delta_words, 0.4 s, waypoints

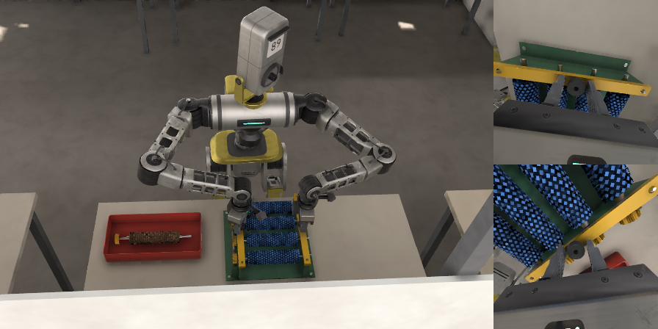R 23 1429 970, 0 100 0, -39 0 -92, 39. L 245 1429 984, 0 100 0, -1 0 -100, 39. Base. Camera 2346, 2 75 66, 100 -3 0

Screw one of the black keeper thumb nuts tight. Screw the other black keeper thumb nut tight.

R right 0 tipaway 0 close 39 L tipaway 0 close 38 B500500500
